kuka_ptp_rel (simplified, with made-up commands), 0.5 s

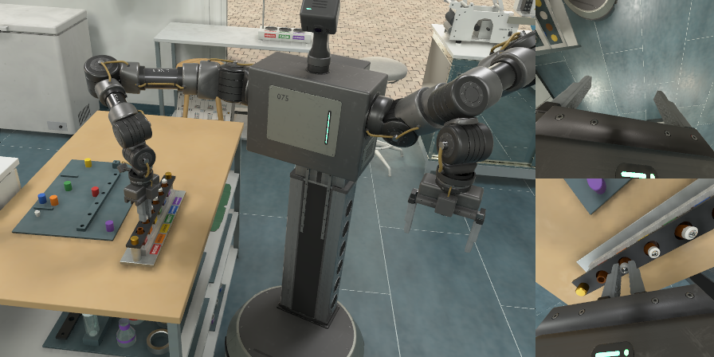R joints 98 60 -117 128 -72 -9 62, 382 -377 98, 0 0 -100, -100 -5 0, 15. L joints -21 137 25 110 -68 39 137, 435 437 385, 0 0 -100, 0 100 0, 110. Torso joints 758. Base. Camera 1307 474 990, -77 -37 -52, -46 89 4

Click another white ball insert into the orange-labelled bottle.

R: PTP_REL {A1 0.03, A2 -0.03, A3 0.04, A4 0.50, A5 -0.03, A6 -0.28, A7 0.46}
R: GRIP(29.6)
L: PTP_REL {A1 0.19, A2 -0.20, A3 -0.11, A4 0.15, A5 -0.05, A6 -0.08, A7 -0.07}
